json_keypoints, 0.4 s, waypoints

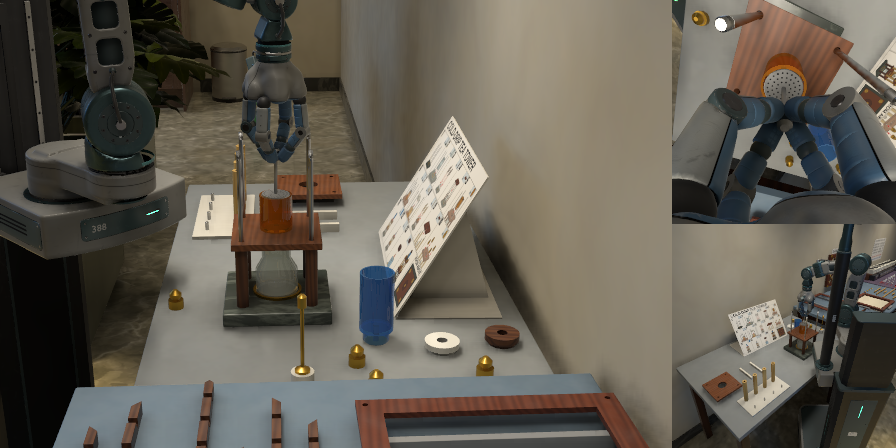R 352 233 1011, 0 0 -100, 91 42 0, 8, tips 0 -13 157, 14 0 157, 0 14 157, -14 0 156. Base. Camera 1495 -813 1459, -65 68 -35, 72 69 0
{"arm": {"points": [352.5, 233.3, 1130.8, 339.3, 227.1, 1010.8, 364.8, 238.9, 1010.7], "thumb": [0.0, -12.7, 156.9], "index": [13.6, 0.0, 156.7], "middle": [0.0, 14.4, 157.0], "ring": [-13.8, 0.0, 156.3]}, "base": [0.0, 0.0, 0.000]}

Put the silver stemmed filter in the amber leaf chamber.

{"arm": {"points": [352.4, 233.2, 1126.8, 342.9, 228.8, 1006.8, 361.1, 237.2, 1006.7], "thumb": [0.0, -0.8, 150.8], "index": [-3.0, 0.0, 147.6], "middle": [0.0, -5.6, 145.1], "ring": [1.2, 1.0, 148.2]}, "base": [0.3, 0.0, 0.001]}
